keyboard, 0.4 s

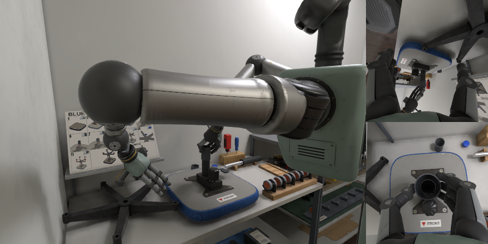R 116 318 998, -25 82 52, 89 -2 46, 44, tips 0 -30 145, 23 26 146, 0 32 147, -23 27 146. L -132 345 691, 33 84 43, -80 0 60, 126, tips 0 76 145, 23 -74 147, 0 -74 147, -23 -74 147. Base. Camera 568, 0 17 99, 100 2 0

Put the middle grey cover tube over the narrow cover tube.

R> f7 x15
